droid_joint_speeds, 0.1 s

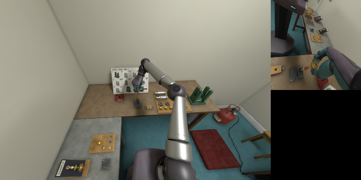R joints 4 74 72 39 -32 108 -113, 586 211 1039, 0 1 -100, -88 48 0, 21, tips 15 29 124, 24 64 125, 6 67 125, -10 42 57, -22 41 52. Torso joints 723. Base. Camera 24 164 1611, 70 9 -71, 13 -99 0

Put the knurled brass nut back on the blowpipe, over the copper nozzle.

[-0.05, 0.07, -0.05, -0.05, -0.04, 0.02, -0.15, 0.93, 0.000, 0.000, 0.000, 0.000, 0.000, 0.000, 0.000, 0.000, 0.000, 0.000, 0.000, 0.000, 0.000, 0.000, 0.000, 0.000, 0.000, 0.000, 0.00]
